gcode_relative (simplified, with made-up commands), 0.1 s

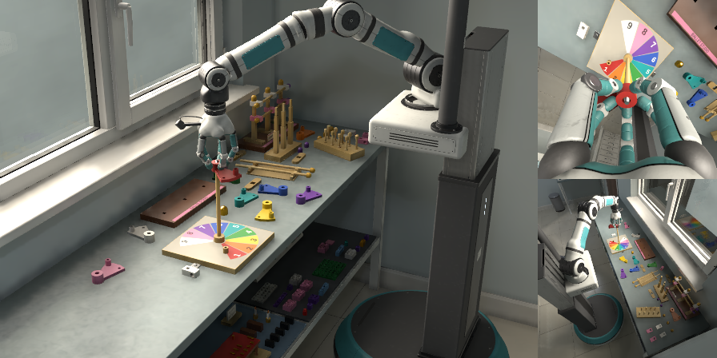R 498 530 1001, -1 0 -100, -35 -94 0, 31, tips 0 -26 146, 19 -7 147, 14 20 147, -13 16 147, -24 -7 147. Base. Camera -556 2267 1865, 42 -81 -41, -89 -46 0

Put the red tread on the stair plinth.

G91 G1 X0.0 Y0.0 Z0.0 A0.0 B0.0 C0.0 S30.0
M100 (thumb) 0.0 -1.7 0.2
M100 (index) 1.8 -0.3 1.2
M100 (ring) -0.3 1.1 1.0
M100 (little) -1.0 0.3 0.1
